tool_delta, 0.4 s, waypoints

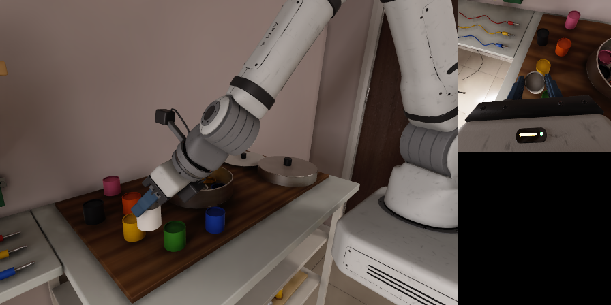R -141 237 423, -65 72 24, 36 1 93, 43. Camera 357, 1 30 95, 100 -4 0

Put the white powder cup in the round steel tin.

R528659501486500515490
